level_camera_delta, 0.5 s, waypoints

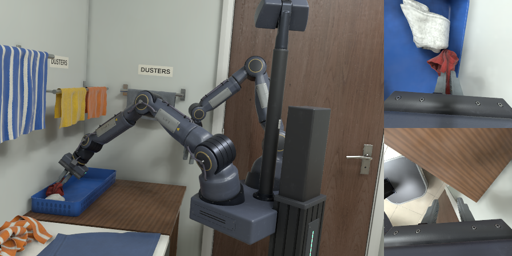R 12 358 1585, -10 99 14, -56 -17 81, 40. L -519 474 1466, -58 81 5, -81 -58 7, 8. Base. Camera 552, 1 13 99, 100 -8 0

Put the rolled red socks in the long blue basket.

R500500500 L508518501500500488492 B500500500
